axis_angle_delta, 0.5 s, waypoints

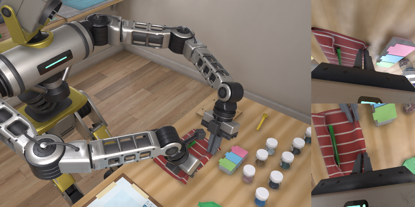R 517 103 16, 6 37 -93, 99 -13 1, 6. L 530 216 16, -3 -37 -93, 99 -12 1, 6. Base. Camera 828 -339 727, -54 56 -63, 77 64 -9

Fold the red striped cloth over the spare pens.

right position: -0.3 0.4 -0.2; rotation: 0.44 0.75 0.50 0.7; gripper: 0.1
left position: -0.4 -0.3 -0.3; rotation: 0.42 0.73 -0.54 1.0; gripper: 0.1
base: -0.1 0.0 0.0
